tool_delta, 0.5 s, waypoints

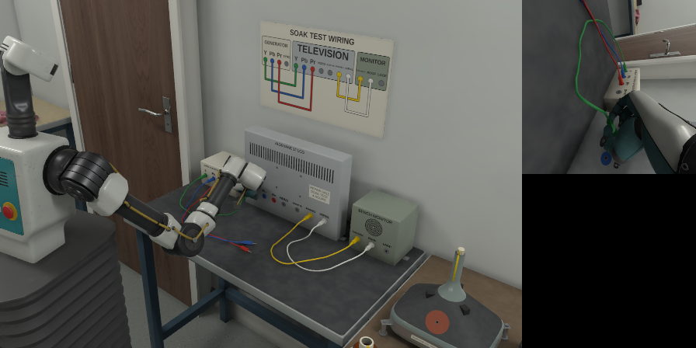R -34 868 1573, 40 76 51, -78 -1 63, 0, tips 19 36 105, 19 55 108, 6 46 62, -10 43 56, -22 42 51. Base. Camera 1703, 0 44 90, 100 0 0

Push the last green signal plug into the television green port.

R493500501500498500500t503520486i505478482m500500500r500500500l500500500 B500500500
